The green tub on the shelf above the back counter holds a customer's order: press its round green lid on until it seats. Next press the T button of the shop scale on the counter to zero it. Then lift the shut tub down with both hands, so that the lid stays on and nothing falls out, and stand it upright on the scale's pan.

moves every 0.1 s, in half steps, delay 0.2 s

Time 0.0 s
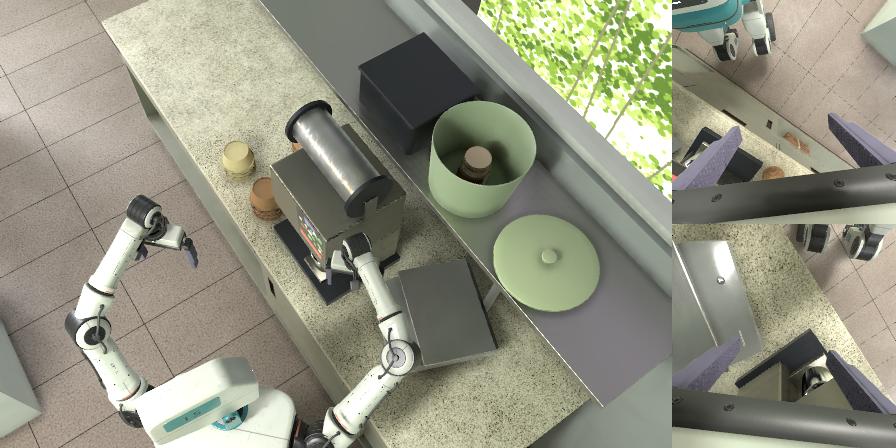C563 R519946426500600500402500521128e545891356 L395892423500600500402500520128e360861367

hold
R500496500 L500496500
R500486500e500486500 L500486500e500486500
R500472500e500470500 L500472500e498468499
R500460500e500460500 L500460500e500458500
R500450500e497456501 L500450500e503458502
R500448500e497456501 L500448500e510456499
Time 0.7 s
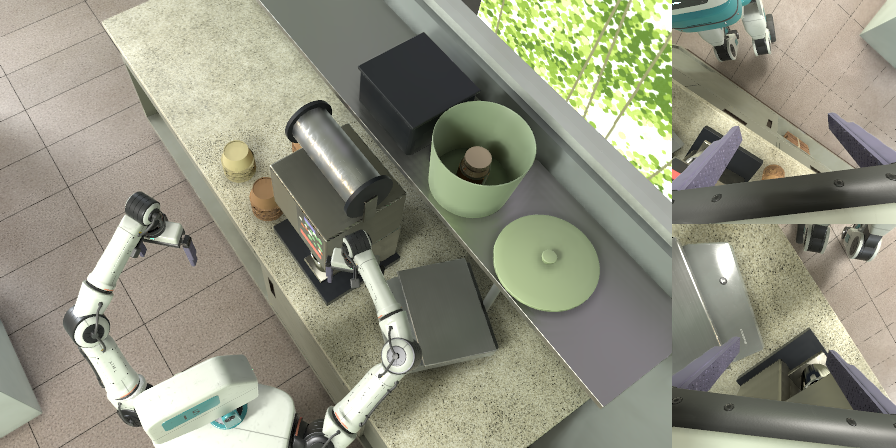C563 R519939426500600500402500521128e545885356 L395886423500600500402500521128e361855367

R500456500e498458499 L500454500e506456497
R500460500e500460500 L501460498e500460500
R500462500e500460500 L500462500e497460501
R500460500e500460500 L499460502e501458498
R500458500e500458500 L500458500e503458499
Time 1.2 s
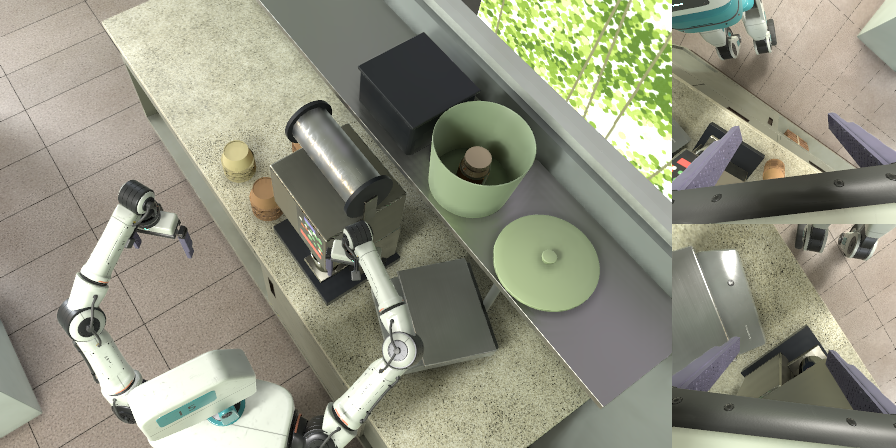C563 R519927426500600500402500520128e544873356 L395874423500600500402500521128e362844367

R500460500e500458500 L500460500e498460499
R500462500e500460500 L500462500e496462503
R500462500e500462500 L500464500e496462503
R500468500e503464499 L500468500e493462501
R500480500e504472500 L500480500e491470500
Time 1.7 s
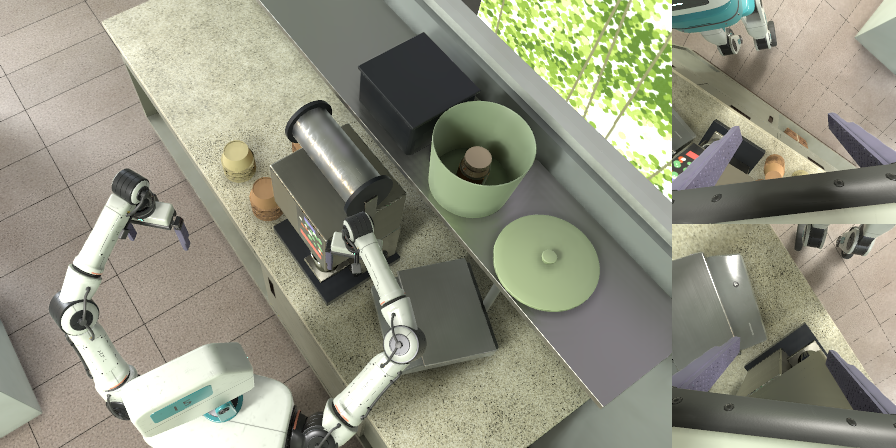C563 R519915426500600500402500520128e544862356 L395863423500600500402500521128e362832367

hold
hold
hold
hold
hold
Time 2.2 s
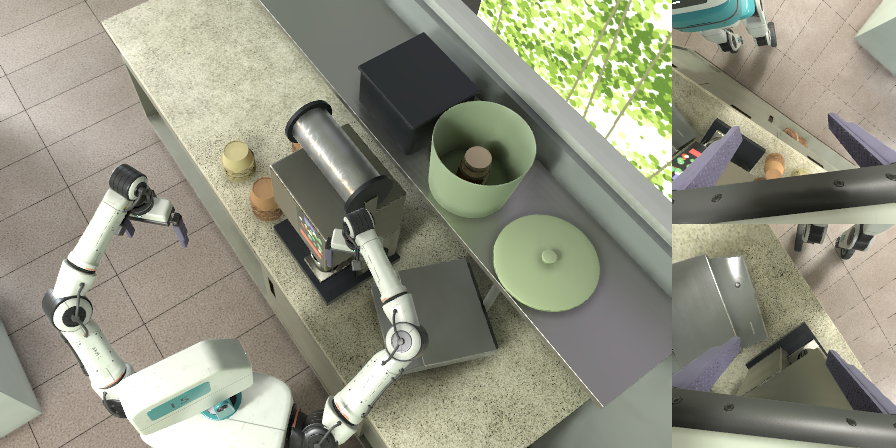C563 R519913426500600500402500521128e545858356 L395860424500600500402500520128e360829367

R508486493502514497460
R518472487507528492460
R528458479510540490460
R533450473513550489460
R535446474516556488476
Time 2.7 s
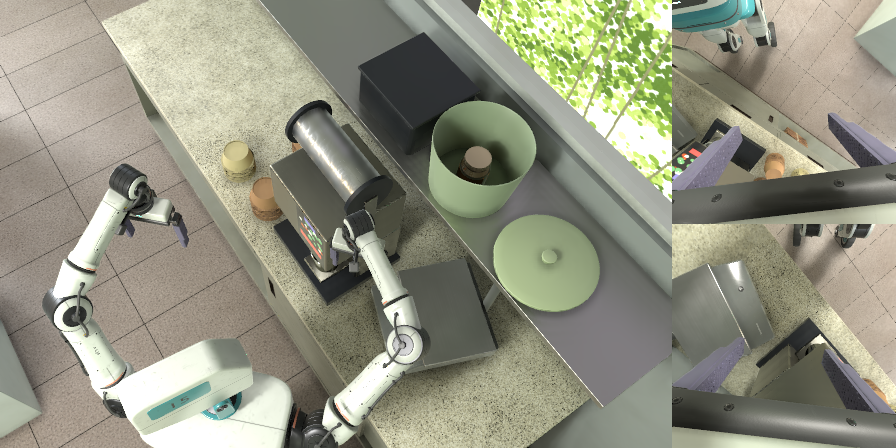C563 R522908423505600504408503539093e546855352 L395860423500600500402500521128e360829367

R535448474516556488500e501468457
R533448473516554491500e499468456
R532448472520554493500
R532450475523554492500
R532450475523554492500
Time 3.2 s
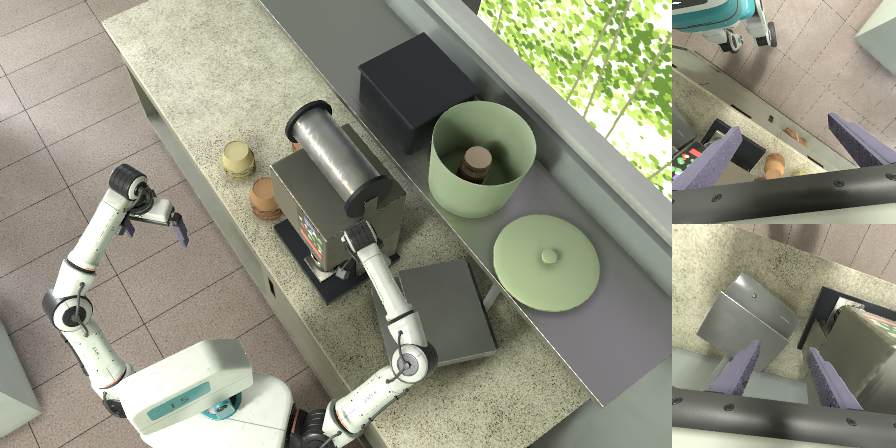C563 R532893415520597515441500581069e547848339 L395860423500600500402500521128e360828367

R531448474523552495500
R531448474525552496500
R532448475527552497500e494482460
R531448476529550498500e501490466
R530446478530550499500e507500474
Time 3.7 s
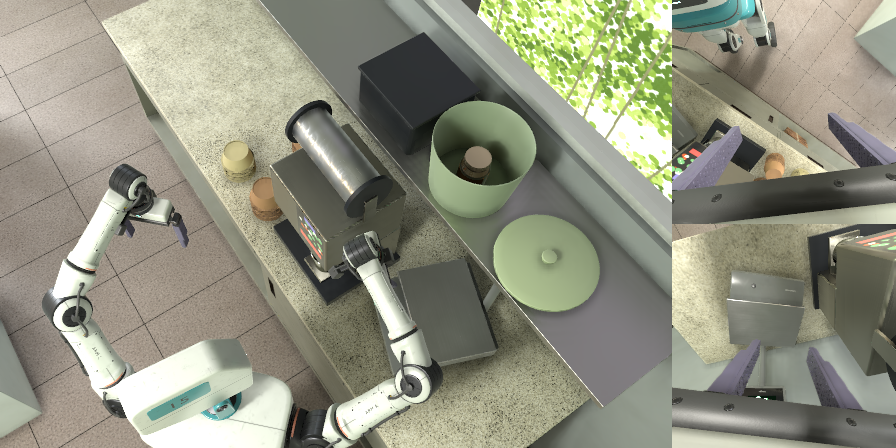C563 R541879408534591524487480597069e548843328 L395860423500600500402500521128e360829367

R533446477532548500500
R535444478534548501500
R533444477536548501500e504500477
R532444479537546502500e509506484
R536446481537544504500
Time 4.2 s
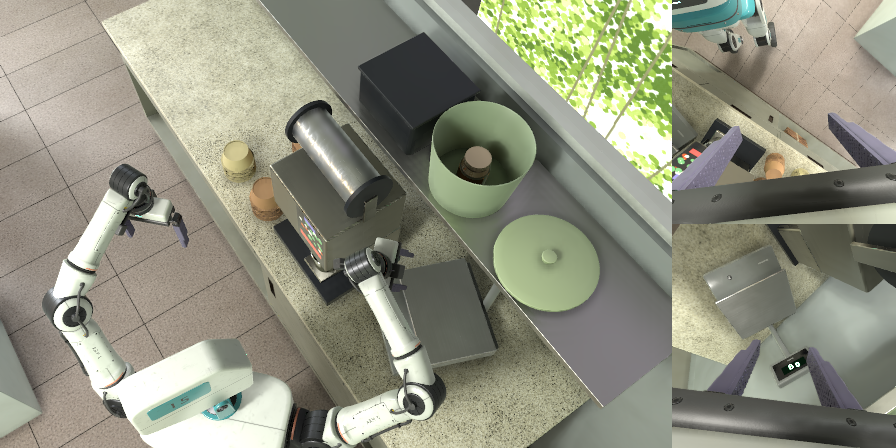C563 R550863402547582533530450581069e549843321 L395860423500600500402500521128e360829367

R537444482538542505500
R537442479540542506500
R538442480542540507500
R541444484542540507500e508508490
R543446485544538508500
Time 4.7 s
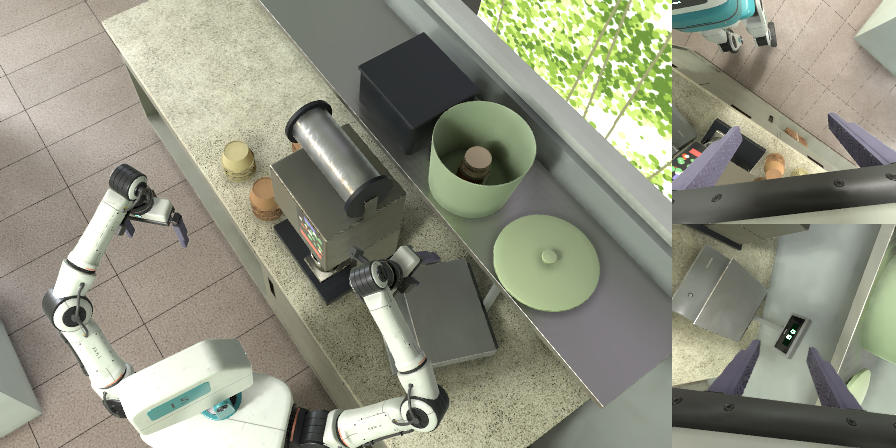C563 R560848396558571541560430539069e550843315 L395860423500600500402500521128e360828367

R543446485545536509500
R544444483545536509500e508508490
R547446485544534511500e512512500
R551452487546532512500e514514496
R553454486549530511500e516518500
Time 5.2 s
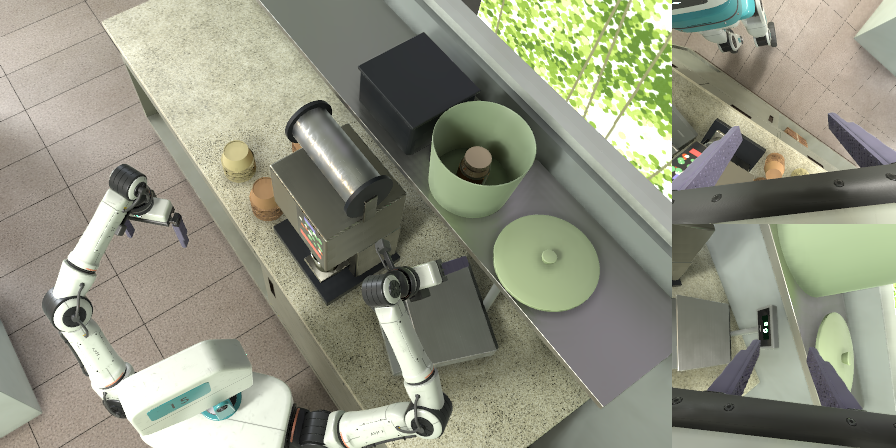C563 R572832392567558547571432484069e552846313 L395860423500600500402500521128e360828367

R553454486549530511500e517520502
R558460486550528514500e518522505
R561464488550526514500e519526503
R566468488550526514500e520530504
R570474486551526515500e523532504
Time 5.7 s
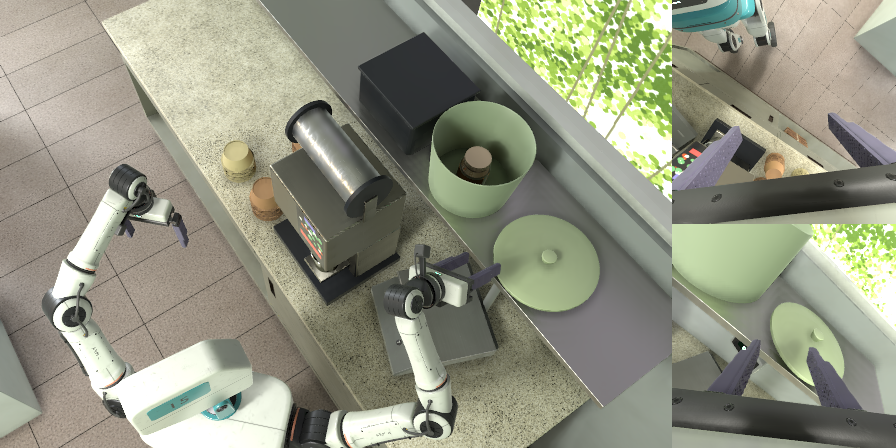C563 R588821388573544551568460438069e557852314 L395860423500600500402500520128e360829367

R569478488551522512500e524536502
R559486489541518509500e520532502
R543492492528512507500
R523496496516506504500
hold
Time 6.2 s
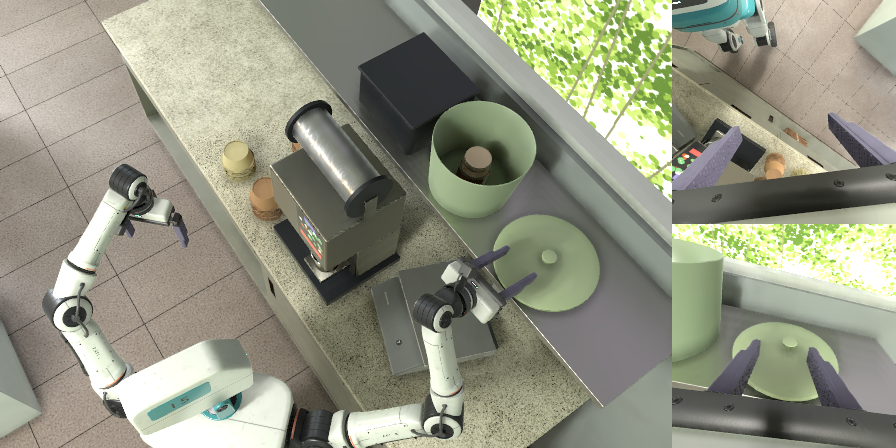C563 R605816385579532553556498417069e562860314 L395860423500600500402500521128e360828367

R500500500 L500500500
hold
R502502501499500497500
R514506508504500493500
R530512516507500488500
R546520523512500482500
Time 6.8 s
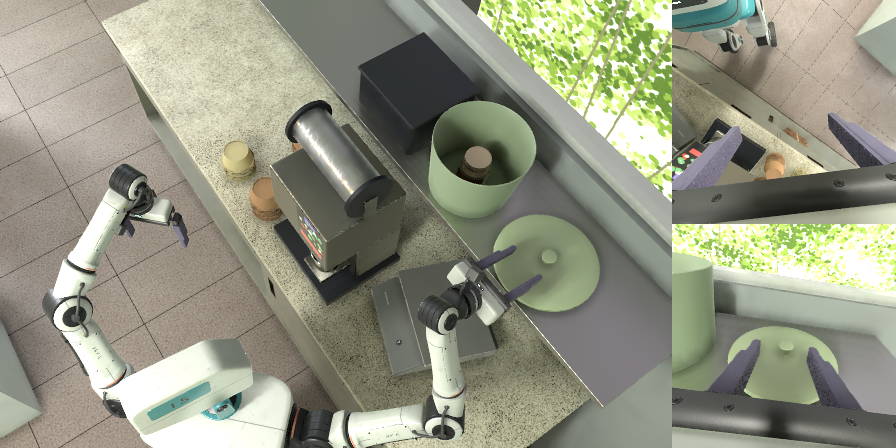C563 R606815385580530553555500417069e564862314 L395860423500600500402500521128e360828367

R557524529516500475500
R559526530516500475500
R554528530515500476500
R538528521510500485500
R524528514504500493500
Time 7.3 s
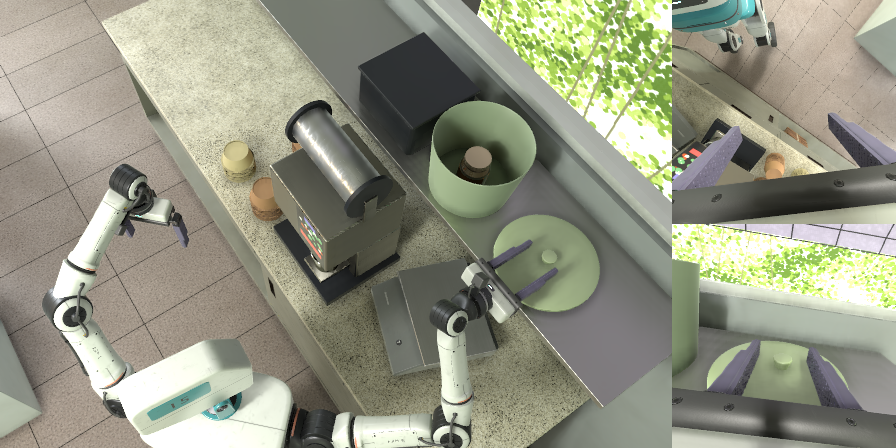C563 R620822392583507555555500416069e570878309 L395860423500600500402500521128e360828367

R513522509502500497500
R508518507
hold
R502502501
R500500500
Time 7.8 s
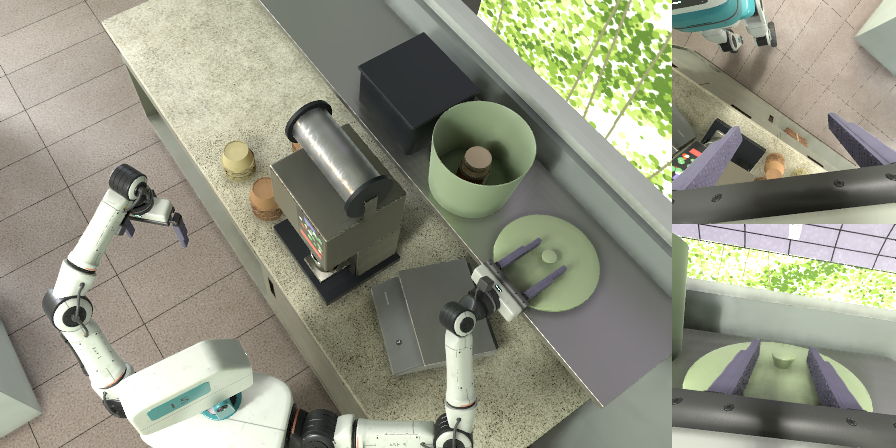C563 R625828395584500555555500416069e571883307 L395860423500600500402500521128e360828367

hold
R500500500500500500460
R500500500500500500460
R500500500500500500460
hold
R500500500500500500460
R500500500500500500467
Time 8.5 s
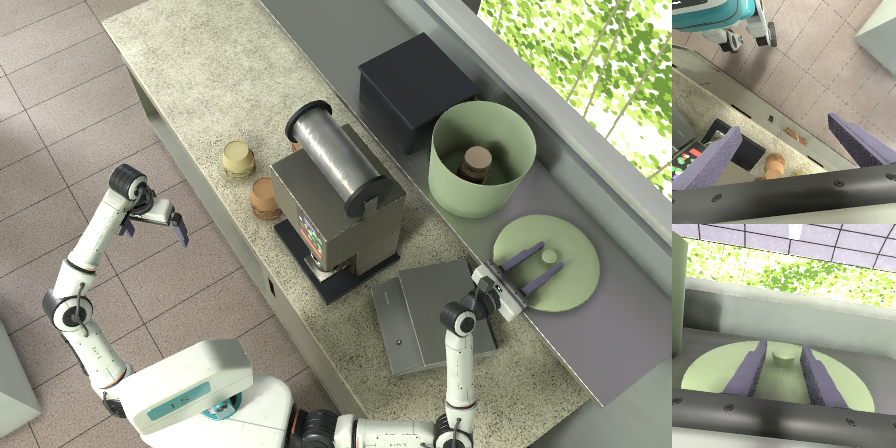C563 R625828396584500555555500416033e571883307 L395860423500600500402500521128e360828367

hold
hold
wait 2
R500498500
R500484500
R500466500
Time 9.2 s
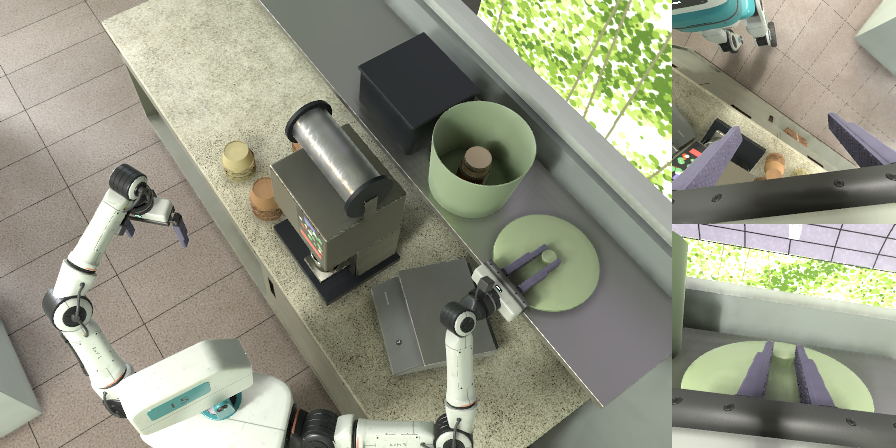C563 R625828396584500555555500416031e571883307 L395860423500600500402500521128e360828367

R497446501
R497430501e487450520
R496418503
R495410504
R494408506
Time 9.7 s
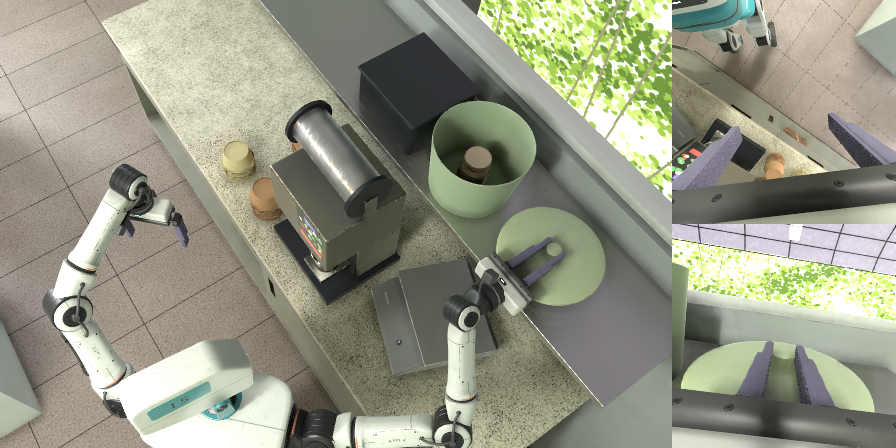C563 R625815396584500555555500416031e568871313 L395860423500600500402500521128e360828367

R493406508
R492406510501498498500
R488412514501496498500
R475436532501494498500
R462462557500490500500
